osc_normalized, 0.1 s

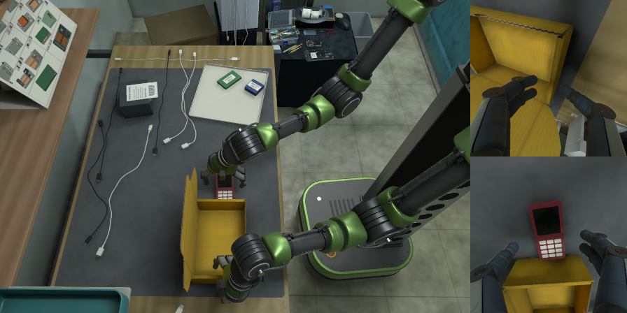R 614 32 860, 0 0 -100, -100 8 0, 96, tips 0 -57 146, 12 57 147, -12 56 146. L 643 333 893, 33 -34 -88, 7 94 -34, 36, tips 0 27 145, 12 -25 146, -12 -26 147. Base. Camera 611 546 1890, -3 -51 -86, -100 8 -1

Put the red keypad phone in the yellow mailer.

[0.000, 0.000, 0.000, 0.000, 0.000, 0.000, -0.54, 0.000, 0.000, 0.000, 0.000, 0.000, 0.000, 0.000, 0.000, 0.000, 0.020, -0.012, -0.049, 0.020, -0.006, -0.003, 0.44, 0.000, 0.000, 0.000, 0.000, 0.000, 0.000, 0.000, 0.000, 0.000, 0.000, 0.000, 0.000]
